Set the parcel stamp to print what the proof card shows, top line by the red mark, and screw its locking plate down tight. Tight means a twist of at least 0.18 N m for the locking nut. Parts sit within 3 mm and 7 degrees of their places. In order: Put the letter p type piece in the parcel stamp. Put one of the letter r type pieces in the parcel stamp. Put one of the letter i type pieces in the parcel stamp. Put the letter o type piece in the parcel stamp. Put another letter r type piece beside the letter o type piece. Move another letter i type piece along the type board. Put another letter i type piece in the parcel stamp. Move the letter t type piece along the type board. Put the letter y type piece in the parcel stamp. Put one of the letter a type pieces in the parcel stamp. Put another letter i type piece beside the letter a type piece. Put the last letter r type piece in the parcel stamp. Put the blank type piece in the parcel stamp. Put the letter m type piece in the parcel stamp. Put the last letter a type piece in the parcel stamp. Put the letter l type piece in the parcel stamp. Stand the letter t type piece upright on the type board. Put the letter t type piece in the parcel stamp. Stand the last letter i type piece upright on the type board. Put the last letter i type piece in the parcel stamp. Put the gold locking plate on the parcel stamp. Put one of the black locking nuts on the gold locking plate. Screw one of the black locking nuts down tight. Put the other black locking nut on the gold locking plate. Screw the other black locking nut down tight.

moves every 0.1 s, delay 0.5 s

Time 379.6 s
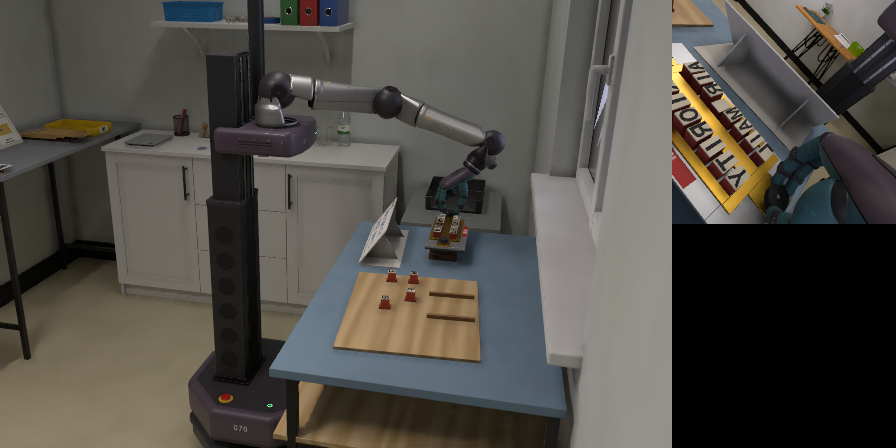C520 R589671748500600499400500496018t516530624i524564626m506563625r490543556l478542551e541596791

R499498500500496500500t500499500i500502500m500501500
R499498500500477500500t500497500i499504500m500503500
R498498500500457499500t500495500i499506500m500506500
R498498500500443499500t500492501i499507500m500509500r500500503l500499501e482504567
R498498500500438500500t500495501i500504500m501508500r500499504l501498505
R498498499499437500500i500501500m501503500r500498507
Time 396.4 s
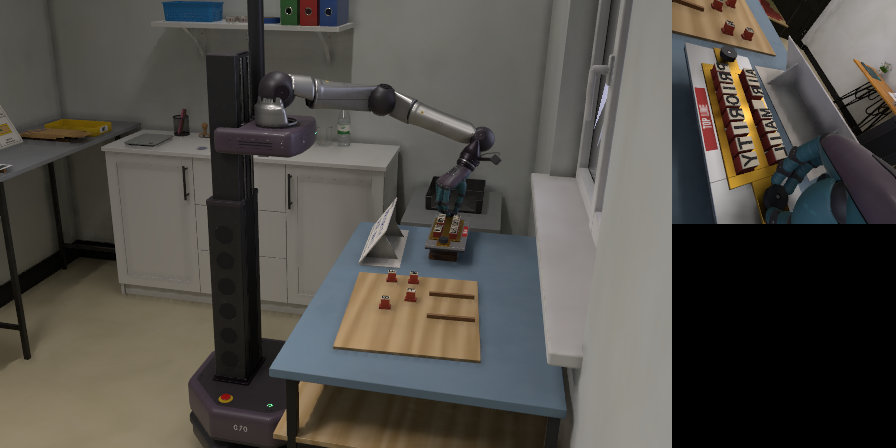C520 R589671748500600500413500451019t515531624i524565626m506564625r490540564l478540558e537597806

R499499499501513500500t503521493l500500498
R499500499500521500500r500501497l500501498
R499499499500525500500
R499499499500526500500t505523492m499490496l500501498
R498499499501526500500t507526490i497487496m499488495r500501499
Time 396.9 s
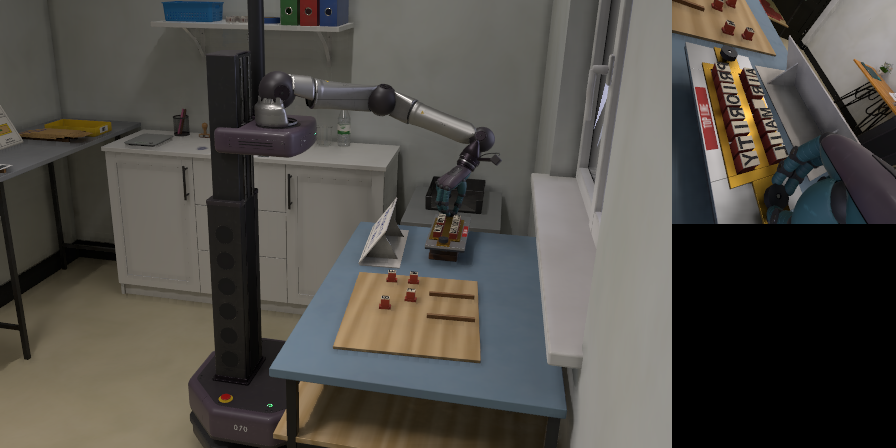C520 R589671748500600500412500452018t514531624i524565625m506563625r490540560l479540554e537597806

R498499499501522500500t509528488i497486495m499487494l500501499
Rt511529488i497485495m499487495r500502499
R498499499500500500500e500503498
R498499499500485500500t513528488i496484494m500488495e496506516
R498499499500480500500
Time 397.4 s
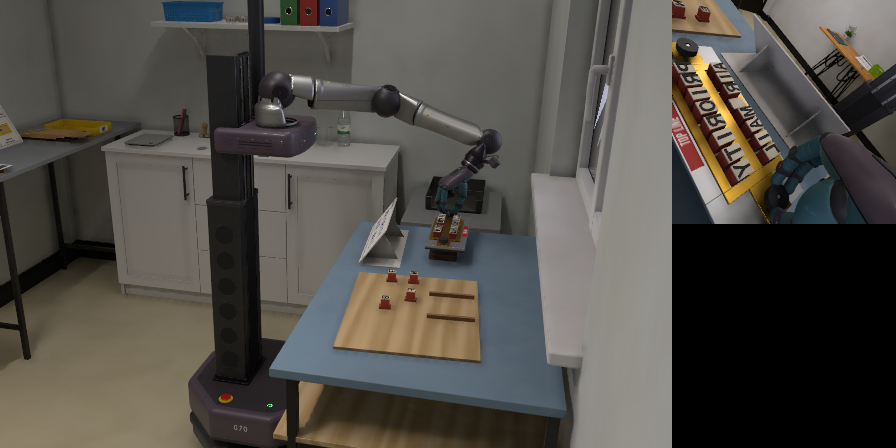C520 R589671748500600500402500480017t510532624i525564625m506564625r490541557l478541552e540596797

R498499499500485500500t513529488
hold
hold
hold
hold
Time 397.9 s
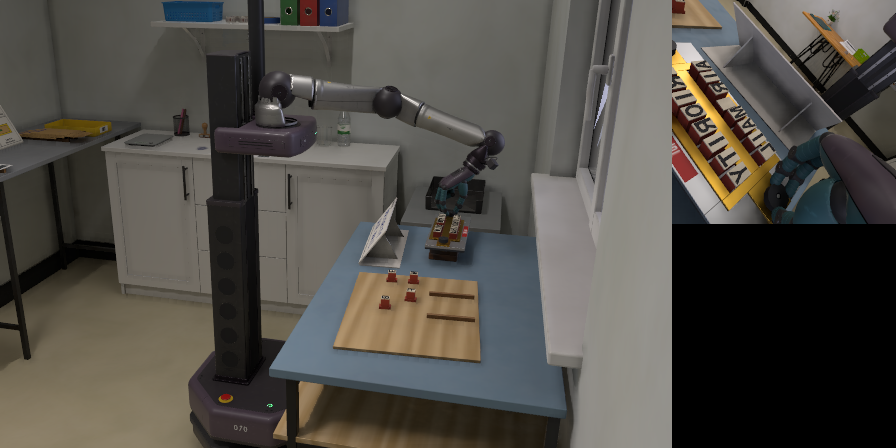C520 R589671748500600500402500482015t511532624i525564625m506562624r490543556l478542551e540597795

R498498498500500499500t505515495i498491497m500495498
R498498498500498499500t499500500i500499500m500499500
R498498498500486499500t500498500i500502500m500502500
R499498498500474500500t500497500i500504500m500504500
R499498499500475500500t502492500i500509500m500510500r500499502l500499501
Rt503491500i499507500m501510500r500497503l500500503
Rt502494500i499503500m501506501r500498506l500499503
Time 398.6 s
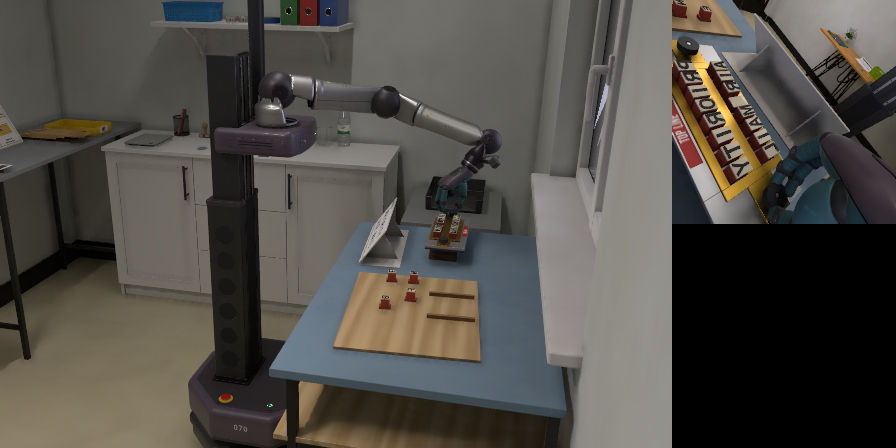C520 R589671749500600500403500475017t513532624i525565625m506561624r490543556l478542551e540597798

Rt501498500r500499504l501498506
Rr500500503
Rm500499500r500500502l500500503
Rt501492500i500508500m500508500r500500502l500500502
Rr500500502
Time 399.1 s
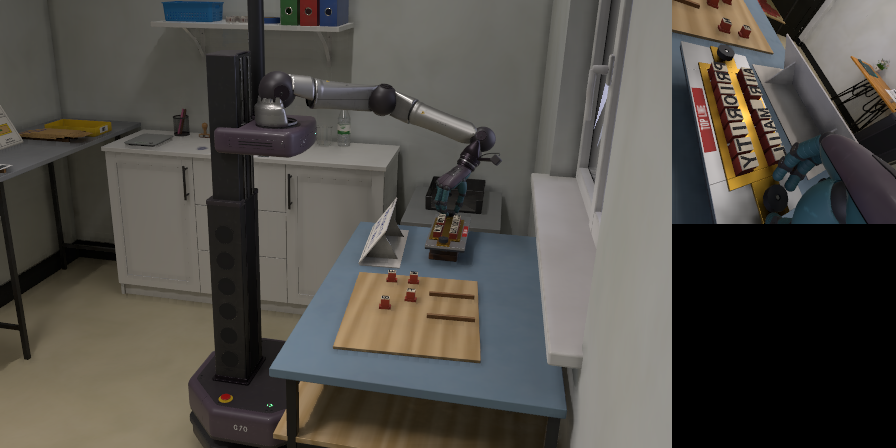C520 R589671748500600501413500452036t514522624i524573625m506572625r490541558l478541553e537596806

R499498499r500500502
R499497499r500500502
R499494499t500499500
R499489500
R498477500
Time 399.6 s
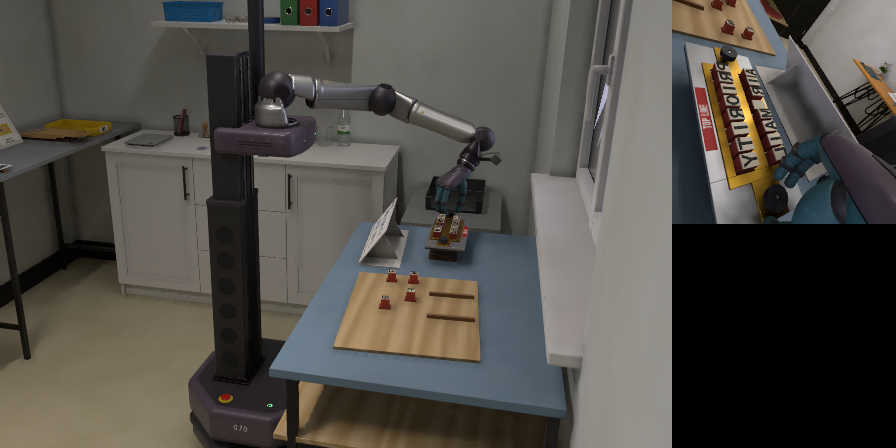C520 R589671748500600500413500451043t515518624i524576625m507576625r490540563l478540558e537596806

R497461500e500483507
R491446501e497476515
R482437503e492470525
R466442507e484470537
R449457510
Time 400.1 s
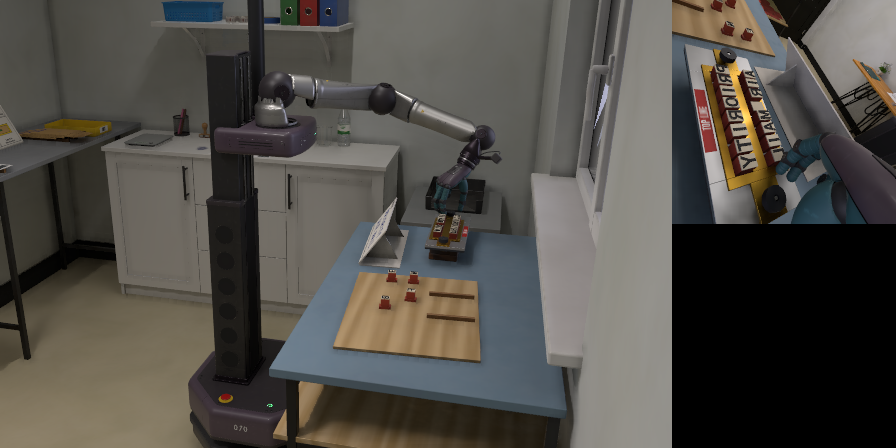C520 R589669748500600501413500451052t515513624i524580625m507580625r490540566l478539559e537596806

R439476512
R439490513
R450496510e475496535
R464500507
R478500503
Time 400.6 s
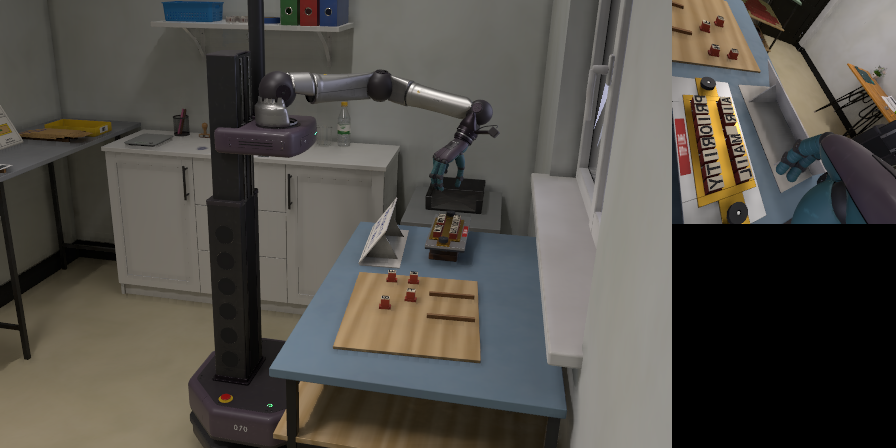C520 R582646750501600501413501451052t515513624i524580625m507580625r490540566l478539559e532583819

hold
hold
hold
hold
hold
